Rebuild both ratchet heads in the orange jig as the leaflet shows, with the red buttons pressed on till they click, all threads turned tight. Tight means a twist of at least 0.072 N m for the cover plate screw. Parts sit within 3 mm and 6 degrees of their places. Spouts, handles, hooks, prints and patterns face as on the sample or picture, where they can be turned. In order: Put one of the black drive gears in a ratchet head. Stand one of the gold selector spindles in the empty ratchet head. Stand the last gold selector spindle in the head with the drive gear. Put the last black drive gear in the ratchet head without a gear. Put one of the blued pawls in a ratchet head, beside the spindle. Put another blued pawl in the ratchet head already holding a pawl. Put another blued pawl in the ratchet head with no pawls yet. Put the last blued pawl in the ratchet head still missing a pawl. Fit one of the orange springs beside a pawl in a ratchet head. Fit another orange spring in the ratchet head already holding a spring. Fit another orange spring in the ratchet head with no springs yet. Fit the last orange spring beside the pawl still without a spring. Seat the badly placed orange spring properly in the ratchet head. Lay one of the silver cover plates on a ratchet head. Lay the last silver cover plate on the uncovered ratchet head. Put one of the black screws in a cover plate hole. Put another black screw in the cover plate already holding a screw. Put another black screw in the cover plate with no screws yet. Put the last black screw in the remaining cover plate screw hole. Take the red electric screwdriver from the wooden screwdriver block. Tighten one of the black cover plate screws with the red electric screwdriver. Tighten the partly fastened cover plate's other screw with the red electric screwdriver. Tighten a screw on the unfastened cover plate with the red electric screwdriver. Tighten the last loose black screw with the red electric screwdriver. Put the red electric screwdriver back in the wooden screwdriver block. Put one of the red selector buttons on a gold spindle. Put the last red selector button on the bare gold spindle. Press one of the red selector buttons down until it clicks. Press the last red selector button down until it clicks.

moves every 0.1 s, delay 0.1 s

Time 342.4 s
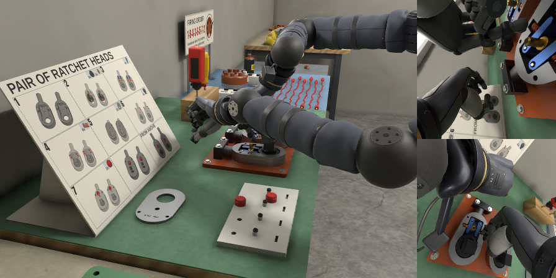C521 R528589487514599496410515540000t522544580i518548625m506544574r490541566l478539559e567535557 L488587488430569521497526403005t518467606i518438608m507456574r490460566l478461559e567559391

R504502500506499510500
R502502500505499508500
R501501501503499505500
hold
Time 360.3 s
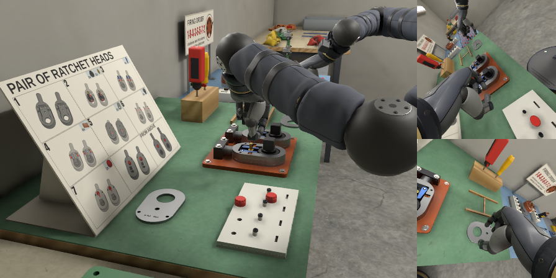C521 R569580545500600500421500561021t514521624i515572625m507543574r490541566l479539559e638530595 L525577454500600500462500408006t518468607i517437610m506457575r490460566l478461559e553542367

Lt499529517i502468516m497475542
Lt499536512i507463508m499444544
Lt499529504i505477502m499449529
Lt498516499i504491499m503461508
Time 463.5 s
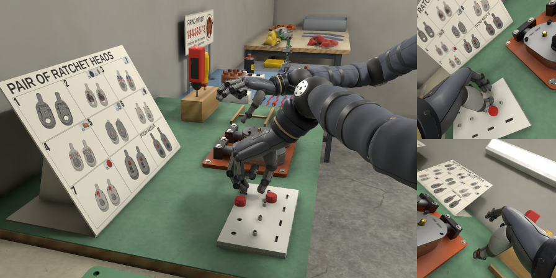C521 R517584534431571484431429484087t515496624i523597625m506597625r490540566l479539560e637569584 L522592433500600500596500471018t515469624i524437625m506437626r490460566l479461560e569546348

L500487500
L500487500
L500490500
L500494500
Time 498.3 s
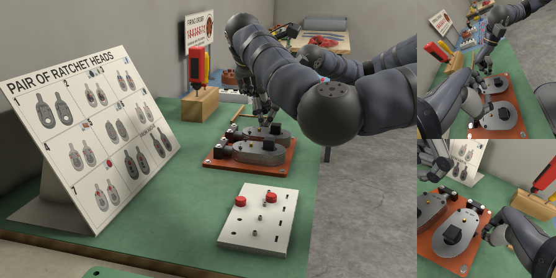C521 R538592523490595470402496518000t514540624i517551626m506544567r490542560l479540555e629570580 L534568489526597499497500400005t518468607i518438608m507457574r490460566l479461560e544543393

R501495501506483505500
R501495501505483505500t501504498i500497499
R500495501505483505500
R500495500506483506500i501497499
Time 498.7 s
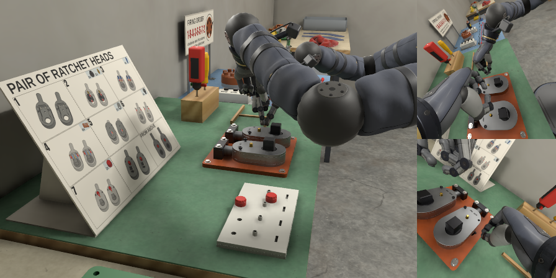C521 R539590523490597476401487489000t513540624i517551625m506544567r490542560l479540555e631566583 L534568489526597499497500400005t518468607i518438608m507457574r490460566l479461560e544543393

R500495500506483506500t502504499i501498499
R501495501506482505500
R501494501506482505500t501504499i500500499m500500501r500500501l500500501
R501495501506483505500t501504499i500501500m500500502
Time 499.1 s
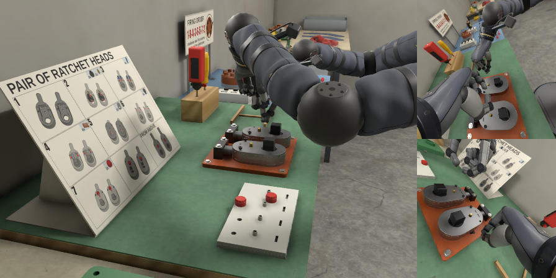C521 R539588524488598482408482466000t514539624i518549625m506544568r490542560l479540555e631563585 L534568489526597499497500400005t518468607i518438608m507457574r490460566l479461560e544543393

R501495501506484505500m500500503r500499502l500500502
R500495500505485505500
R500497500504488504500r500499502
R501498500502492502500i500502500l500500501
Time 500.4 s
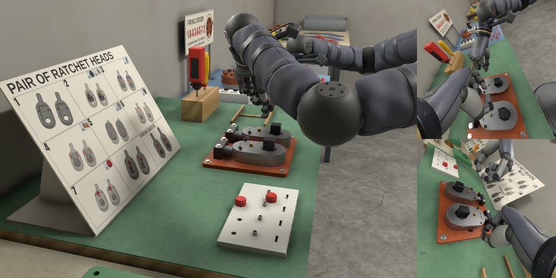C521 R539585524484598487423479440000t536551619i517579629m505544591r490538573l479539560e631560586 L534568489526597499497500400005t518468607i518438608m507457574r490460566l479461560e544543393

Rt525544461i510565467m499602518r492595535l484559542
Rt501540463i509535473m500582489r494599502l479580516
Rt494525476i504512488r497564478l485564488
Rt497509490i500501500m500509493l495528484
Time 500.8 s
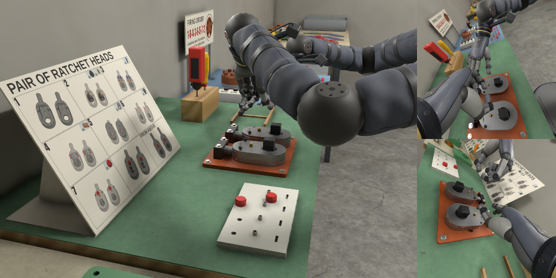C521 R539585524484598487423479440029t558600575i527642599m504646609r483640603l460613594e631560586 L534568489526597499497500400005t518468607i518438608m507457574r490460566l479461560e544543393

Rt500493505i493477519m500480512r500496503
Rt495478514i490445530m500432515r502452521l502481512
Rt483465514i493421523m501404483r505409502l511439510
Rt471457503i497430508m502423455r507410463l517423481
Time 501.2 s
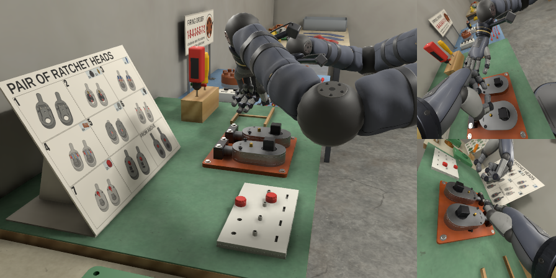C521 R539585524484598487423479440001t554588584i518606624m504600625r484613618l460608597e631560586 L534568489526597499497500400005t518468607i518438608m507457574r490460566l479461560e544543393

Rt472465495m502464453r506447451l514443462
Rm501493476l509480463
Rt492491498r500498490
Rt497496498i501495499r500500494l501501493
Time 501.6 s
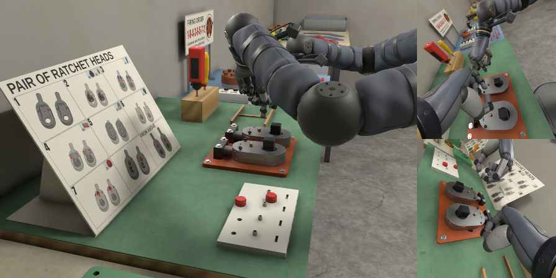C521 R539585524484598487423479440000t525548583i517552626m506544575r490540572l477539564e631560586 L534568489526597499497500400005t518468607i518438608m507457574r490460566l479461560e544543393

R500500500500499500500t497498498i500498500r500501495
R500500499500498500500t497498498i500498499l501500499
R500502498499494501500t499499499
R499503497498489502500t499499500
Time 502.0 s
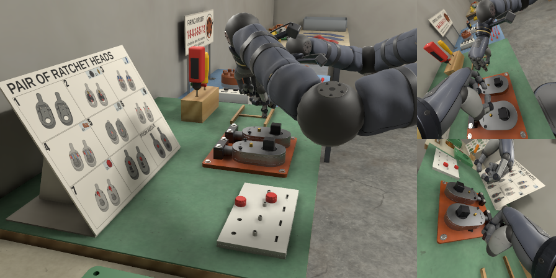C521 R539585524484598486424479438000t521545581i517548624m506544575r490540567l478539560e630561586 L534568489526597499497500400005t518468607i518438608m507457574r490460566l479461560e544543393

R499504496497485502500i500498500
R499504495497482502500
R498505495497481503500
R498505495497481503500i500501500
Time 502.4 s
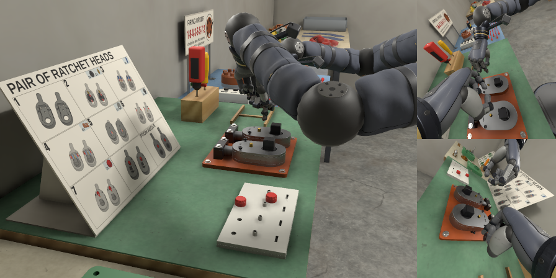C521 R538587522485597479441474423000t521544581i517547624m506544575r490540566l478539560e628563584 L534568489526597499497500400005t518468607i518438608m507457574r490460566l479461560e544543393

R499505495497482502500
R499504496497483502500
R499503496497486502500i500498500e488502493
R499502498499491501500
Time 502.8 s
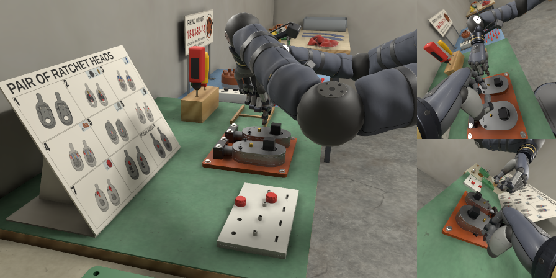C521 R538589520488595470464468412000t521544581i517548624m506544575r490540566l478539560e622565580 L534568489526597499497500400005t518468607i518438608m507457574r490460566l479461560e544543393

R500502499i500498500
R500503499500499500500i500501501
R500505499
R500507500
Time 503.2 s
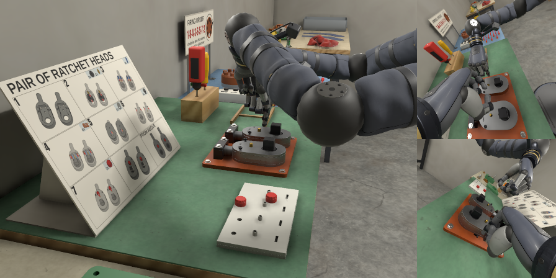C521 R538590519489595469469468411000t521544581i517547624m506544575r490540566l478539560e621566579 L534568489526597499497500400005t518468607i518438608m507457574r490460566l479461560e544543393

R500508500
R500506500
R500503500
R500501500
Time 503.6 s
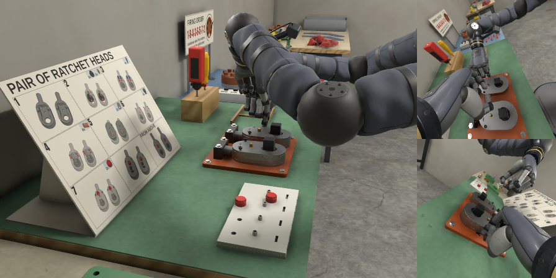C521 R538593519489595469469468411000t521544581i517548624m506544575r490540566l478539560e621567579 L534568489526597499497500400005t518468607i518438608m507457574r490460566l479461560e544543393

hold
hold
R500502500
R500503500
R501505499
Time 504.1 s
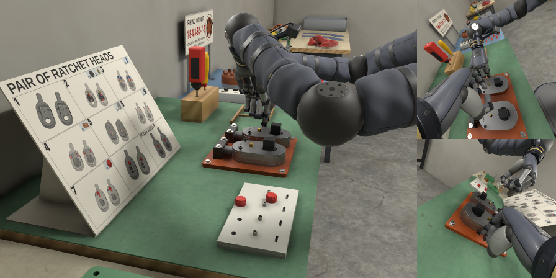C521 R538594519489595469469468411000t521544581i517548624m506544575r490540566l478539560e622567578 L534568489526597499497500400005t518468607i518438608m507457574r490460566l479461560e544543393

R501505499
R501503500500501500500
R500501501500502500500
R501502502500504500500
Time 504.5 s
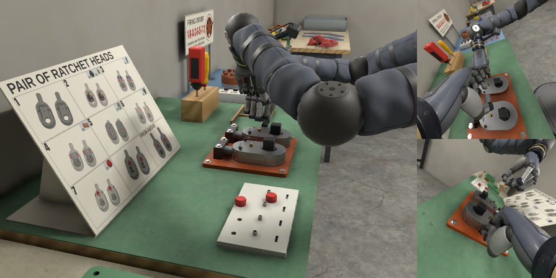C521 R538595519489595469468467411000t521544581i518547624m506544575r490540566l478539560e622568579 L534568489526597499497500400005t518468607i518438608m507457574r490460566l479461560e544543393

R501502503500504500500i499501500
R501502503500503500500
R501502502500503500500i499501500
R501502501500503500500i499502501
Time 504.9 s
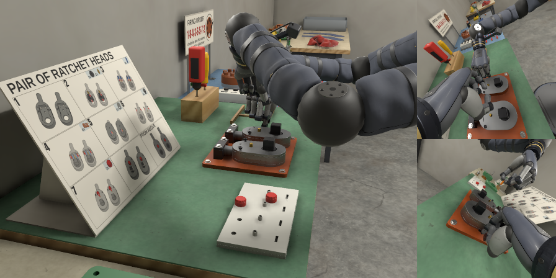C521 R538595520487594469464467413000t521544581i517550625m506544575r490540566l478539560e625568580 L534568489526597499497500400005t518468607i518438608m507457574r490460566l479461560e544543393

R501502501500504500500i499502501
R501502502500506500500
R502501502500508500500i500496499
R502501502501509500500i501494498
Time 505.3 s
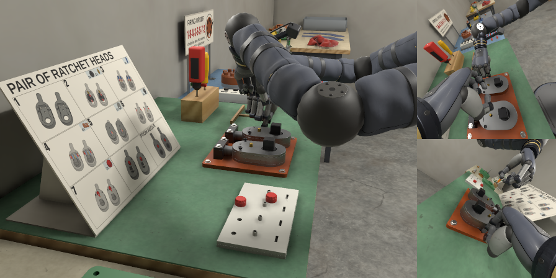C521 R539595520484594471456467416000t521544581i516552626m506544575r490540566l478539560e628568581 L534568489526597499497500400005t518468607i518438608m507457574r490460566l479461560e544543393

R502501502501509500500i501494498
R502502502500506499500i501494498
R501500501500503500500i500499500
R501499500500503500500i500501500
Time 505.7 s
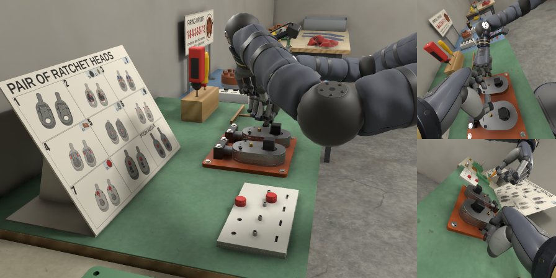C521 R539596521483595473449467420000t521544581i518546624m506544575r490540566l478539560e631567583 L534568489526597499497500400005t518468607i518438608m507457574r490460566l479461560e544543393

R501499500500504500500
R502500500500507500500
R503500500500509500500
R503500500500509500500
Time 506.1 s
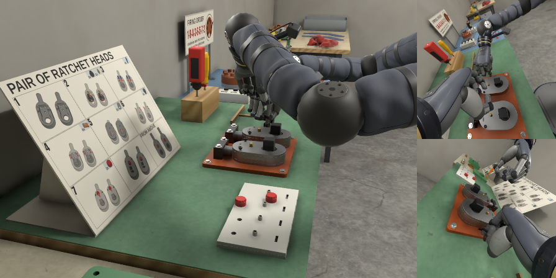C521 R540596521480595475441468426000t521544581i518545624m506544575r490540566l478539560e634567584 L534568489526597499497500400005t518468607i518438608m507457574r490460566l479461560e544543393

R502500501500509500500i500502501
R502500501500508500500
R502499500500505500500
Ri499502500
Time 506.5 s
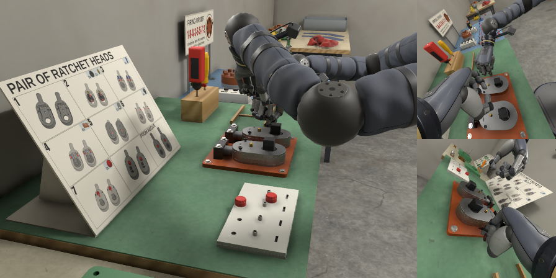C521 R541596522477595477434468432000t521544581i518547624m506544575r490540566l478539560e637566585 L534568489526597499497500400005t518468607i518438608m507457574r490460566l479461560e544543393

R500500500500501500500
hold
Ri500502501
Ri500502501
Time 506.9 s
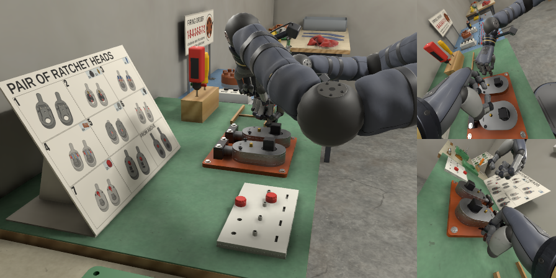C521 R541596522477595477433467433000t521544581i518546624m506544575r490540566l478539560e637566585 L534568489526597499497500400005t518468607i518438608m507457574r490460566l479461560e544543393

R500499500499498501500
R499498500499496501500
R498496500498493501500
R497495500498491502500
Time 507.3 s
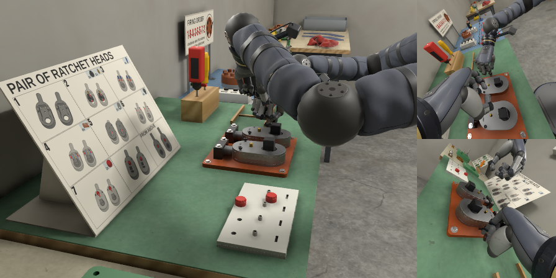C521 R541595522477594475436466431000t521544581i518548625m506544575r490540566l478539560e636566585 L534568489526597499497500400005t518468607i518438608m507457574r490460566l479461560e544543393

R498495499498492502500e495499499
R498497499498494502500
R497499498499492501500
R496500495500488500500
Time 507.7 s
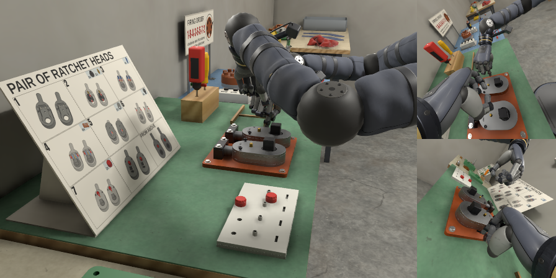C521 R539594521478593470445462425000t521544581i518548625m506544575r490540566l478539560e633567584 L534568489526597499497500400005t518468607i518438608m507457574r490460566l479461560e544543393

R495499494500487500500
R495500494500487500500
R497501496500492500500
R499503499
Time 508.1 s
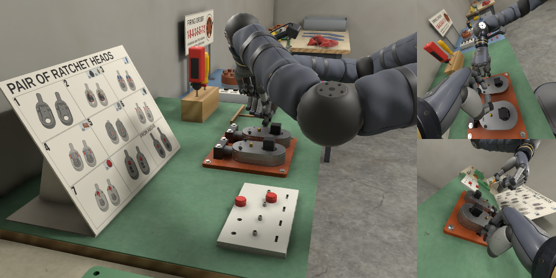C521 R538594519484593466460462416000t521544581i518547624m506544575r490540566l478539560e626568580 L534568489526597499497500400005t518468607i518438608m507457574r490460566l479461560e544543393

R501504500
R501505499i499501500
R500504499
R500502500
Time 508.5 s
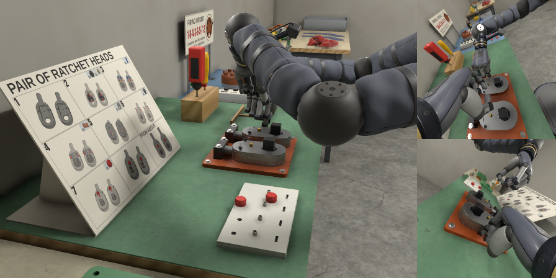C521 R538595519484593466461462416000t521544581i517546624m506544575r490540566l478539560e627569580 L534568489526597499497500400005t518468607i518438608m507457574r490460566l479461560e544543393

R501501501i500499500
R501501502i500500501
R501501503i500499500
Ri500501500
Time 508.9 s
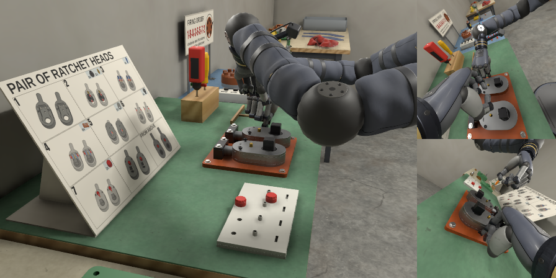C521 R538595519484593466460462416000t521544581i517547624m506544575r490540566l478539560e627569580 L534568489526597499497500400005t518468607i518438608m507457574r490460566l479461560e544543393

Ri499502501
R500501501
R501501501i500499500
R501501502i500499500
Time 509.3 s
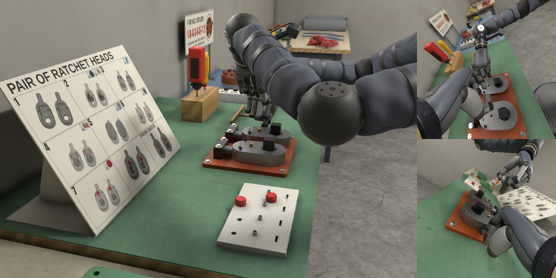C521 R538596520484593466460462416000t521544581i517549625m506544575r490540566l478539560e627569580 L534568489526597499497500400005t518468607i518438608m507457574r490460566l479461560e544543393

R501501502
R501501502i500501500
R501501502
R501501502
